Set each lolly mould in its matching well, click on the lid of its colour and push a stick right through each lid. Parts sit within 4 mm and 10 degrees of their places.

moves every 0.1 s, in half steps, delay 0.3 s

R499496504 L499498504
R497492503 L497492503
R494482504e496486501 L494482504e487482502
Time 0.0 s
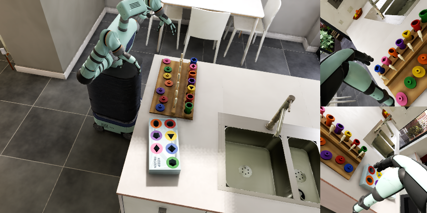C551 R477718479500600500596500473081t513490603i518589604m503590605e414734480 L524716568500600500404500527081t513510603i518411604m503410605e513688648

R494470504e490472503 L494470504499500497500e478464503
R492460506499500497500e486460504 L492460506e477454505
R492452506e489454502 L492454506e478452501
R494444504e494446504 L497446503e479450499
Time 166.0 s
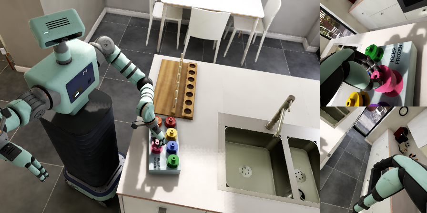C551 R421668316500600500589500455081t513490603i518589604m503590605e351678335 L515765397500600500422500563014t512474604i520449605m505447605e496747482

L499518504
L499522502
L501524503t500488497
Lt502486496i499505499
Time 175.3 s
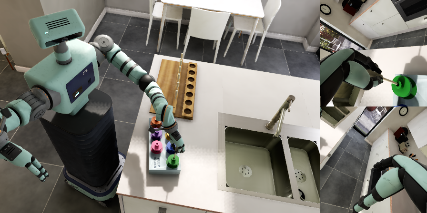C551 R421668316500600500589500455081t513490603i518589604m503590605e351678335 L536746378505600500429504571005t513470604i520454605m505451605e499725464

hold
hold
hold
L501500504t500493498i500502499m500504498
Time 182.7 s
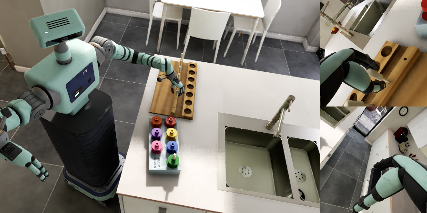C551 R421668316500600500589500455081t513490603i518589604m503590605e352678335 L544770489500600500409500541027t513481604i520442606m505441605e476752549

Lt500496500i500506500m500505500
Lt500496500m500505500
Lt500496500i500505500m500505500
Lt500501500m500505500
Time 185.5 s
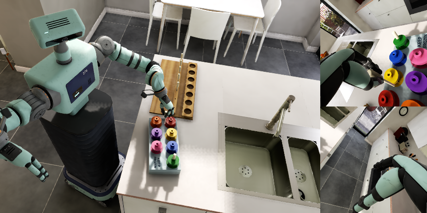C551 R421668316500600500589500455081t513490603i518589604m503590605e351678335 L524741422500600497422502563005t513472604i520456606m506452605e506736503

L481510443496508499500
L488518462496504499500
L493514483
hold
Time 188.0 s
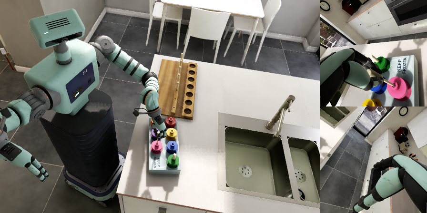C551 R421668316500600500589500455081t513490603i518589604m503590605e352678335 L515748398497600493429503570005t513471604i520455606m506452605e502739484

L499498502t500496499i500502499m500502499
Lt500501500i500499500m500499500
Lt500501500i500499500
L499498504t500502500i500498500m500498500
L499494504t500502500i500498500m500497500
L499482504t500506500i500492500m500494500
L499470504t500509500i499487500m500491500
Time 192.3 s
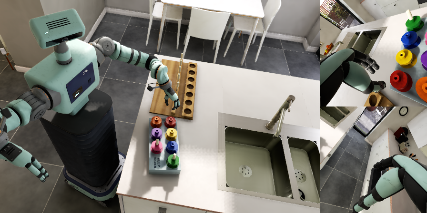C551 R421668316500600500589500455081t513490603i518589604m503590605e351678335 L532744445500600500416500554027t513481604i520441605m506441605e503738522

L525502606502486501500e457498570
L524502603500486500500e455500563
L524502603500488500500e454500556
L523508601502488501500e454504548
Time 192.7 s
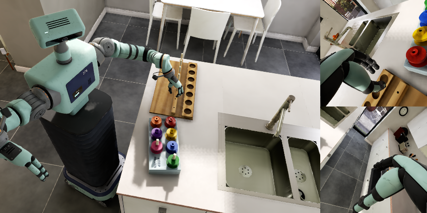C551 R421668316500600500589500455081t513490603i518589604m503590605e352678335 L538745468500600500411500546027t513481604i520441605m506441605e496738540

L521512594503488499500e456508538
L520522585503490499500e457518528
L515528573502492501500e462524519
L512538553500494500500
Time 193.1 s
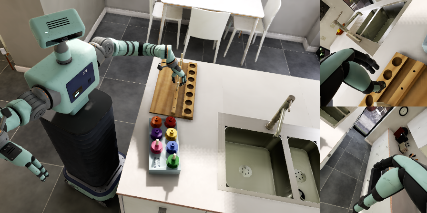C551 R421668316500600500589500455081t513490603i518589604m503590605e351678335 L544746490500600499407500538027t513481604i520441605m506441605e485738553

L507544534500494500500
L503528516
hold
hold
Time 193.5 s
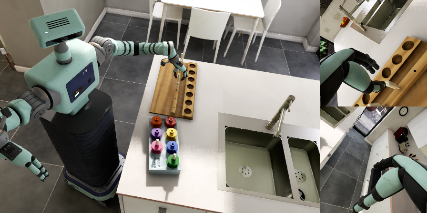C551 R421668316500600500589500455081t513490603i518589604m503590605e352678335 L548753506500600499405500532027t513481604i520441605m506441605e477743557

hold
hold
hold
hold
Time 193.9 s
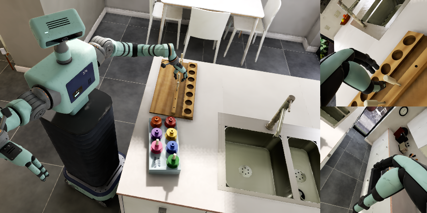C551 R421668316500600500589500455081t513490603i518589604m503590605e352678335 L548757508500600499405500530027t513481604i520441605m506441605e475745557

L498496499
hold
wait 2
L496514501
L492530499
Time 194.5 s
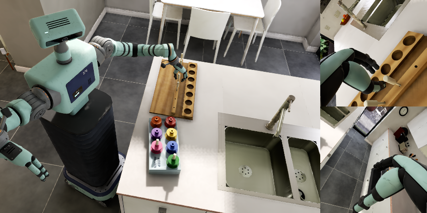C551 R421668316500600500589500455081t513490603i518589604m503590605e352678335 L548757508500600500405500530027t513481604i520441605m506441605e475745557

L492536499
L496536499
L498534499
L499532502e485522489
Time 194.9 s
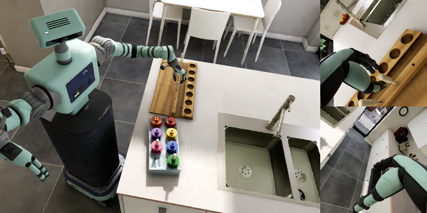C551 R421668316500600500589500455081t513490603i518589604m503590605e352678335 L547761507500600500405500530027t513481604i520441605m506441605e473747557

L499518502
hold
hold
hold
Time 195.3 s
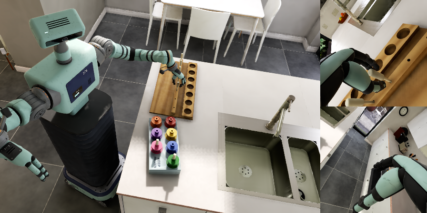C551 R421668316500600500589500455081t513490603i518589604m503590605e352678335 L547769507500600500405500530027t513481604i520441605m506441605e470752555

Lt500496500i500506500m500505500
hold
Lt500496500i500506500m500505500
Lt500496500i500506500m500505500
Li500506500m500505500
Lt500497500i500506500m500505500
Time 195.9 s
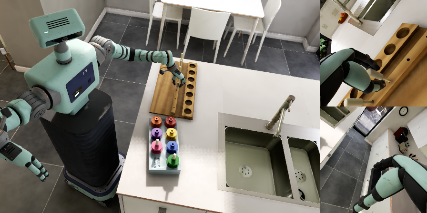C551 R421668316500600500589500455081t513490603i518589604m503590605e352678335 L547769507500600500405500530021t513478604i520445606m506444605e469753554

Lt500496500i500506500m500505500
Lt500496500i500506500m500505500
Lt500501500m500505500
Lt500496499i499503498m500502499
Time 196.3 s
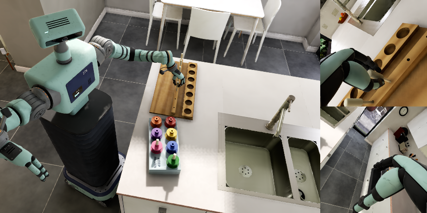C551 R421668316500600500589500455081t513490603i518589604m503590605e352678335 L547769507500600500405500530012t513475604i520452606m506450605e469753554

Lt501489496i498505497m499503497
Lt502482494i498506497m499505496
L498480499t502482494
L498450499t501489497i499505498m500505498
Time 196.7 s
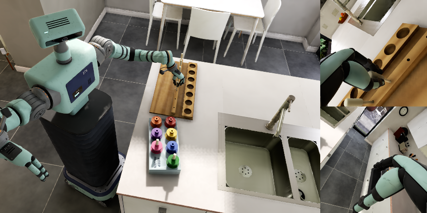C551 R421668316500600500589500455081t513490603i518589604m503590605e352678335 L547769507500600500405500530008t513475605i521456606m506453606e470753554

L498428489500502500500i498506498
L496420469500504500500
L493428441500506500500e554462489
L492448417500508500500t501489496m500507497e556474471
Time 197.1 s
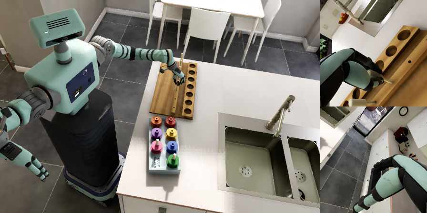C551 R421668316500600500589500455081t513490603i518589604m503590605e352678335 L547764507500600500405500530006t513472604i521455606m505452605e471750555

L490464404498510499500t501487496i498507497e556482458
L488474399498510499500t501485495i498508496m499508496e555488451
L488482397498510499500e553494442
L488482397498510499500i498507497e550494434
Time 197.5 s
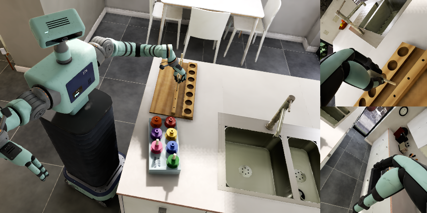C551 R421668316500600500589500455081t513490603i518589604m503590605e352678335 L546750495500600500406500534006t513472604i520455606m505452605e483742553

L488484399498512499500e545496429
L488484399496512501500e541498423
L486484398496510501500e538496420
L486482398498510499500e533494416
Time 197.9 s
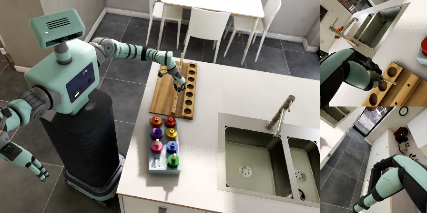C551 R421668316500600500589500455081t513490603i518589604m503590605e352678335 L544746472500600500409500541005t513472604i520456605m505452605e495739540

L488484399498510499500
L488484399498510499500
L488484399496510499500
L488484399496512499500
